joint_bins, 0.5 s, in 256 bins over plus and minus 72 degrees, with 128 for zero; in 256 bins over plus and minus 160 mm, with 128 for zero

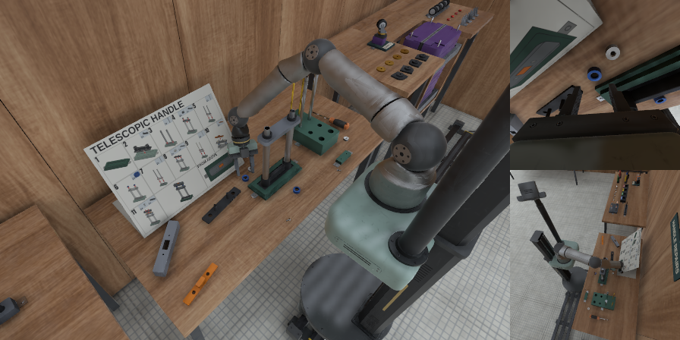R joints 18 76 35 81 -31 52 53, 544 94 732, -33 19 -93, -50 -87 0, 48. Torso joints 584. Base. Camera -45 653 1633, 46 -49 -74, -72 -69 0

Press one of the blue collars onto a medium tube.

126 135 125 123 127 125 126 112 128 128 128 128
